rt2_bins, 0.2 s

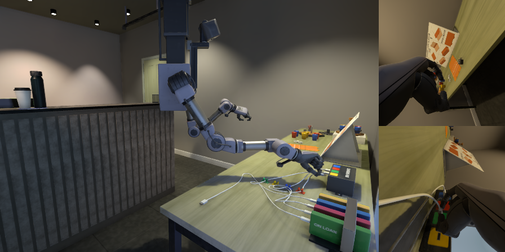R 719 -305 861, 60 -50 -62, 71 69 14, 4, tips 15 33 109, 22 58 109, 5 45 62, -12 43 56, -28 40 50. L 514 349 1030, 47 50 -73, -84 51 -18, 15, tips 15 -26 108, 23 -67 109, 5 -44 74, -11 -40 66, -27 -38 60. Base. Camera 131 -1193 1239, -5 99 -16, 100 5 0

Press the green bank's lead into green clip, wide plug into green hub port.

0 130 126 127 128 128 128 255 127 126 129 128 129 128 128 128 128 128 128 128 128 128 128 128 128 128 128 128 128 216 128 128 128 128 128 128 128 128 128 128 128 128 128 128 128 128 128 128
